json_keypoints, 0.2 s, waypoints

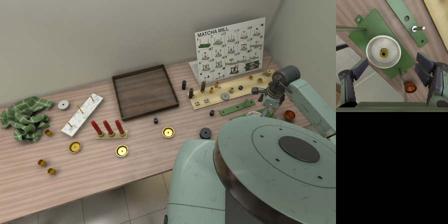R 565 -166 92, 0 0 -100, 98 -21 0, 104. Base. Camera 6 184 941, 50 8 -86, 15 -99 -1
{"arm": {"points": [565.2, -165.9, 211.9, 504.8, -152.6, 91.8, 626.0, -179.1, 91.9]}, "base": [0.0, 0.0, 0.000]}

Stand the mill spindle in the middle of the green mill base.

{"arm": {"points": [614.2, -177.5, 228.8, 575.8, -160.9, 108.7, 654.7, -190.2, 109.0]}}
